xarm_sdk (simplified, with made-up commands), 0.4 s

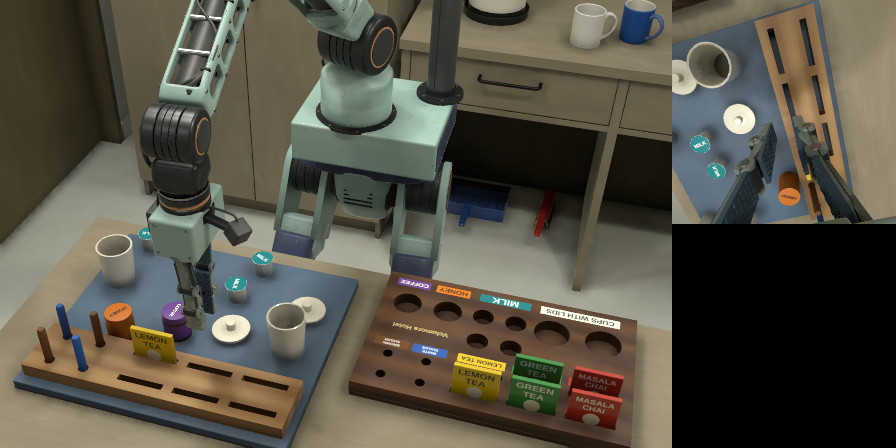R 596 -62 146, 0 1 -100, 100 0 0, 23. Base. Camera 1372 365 965, -76 -23 -61, -29 96 0
arm.set_servo_cartesian([595.7, -61.8, 146.4, 180.0, -0.6, 89.9])
arm.set_gripper_position(139)
base.move(0.0, 0.0, 0.0)

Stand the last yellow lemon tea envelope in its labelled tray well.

arm.set_servo_cartesian([606.6, -130.7, 133.0, 179.9, -0.3, 89.9])
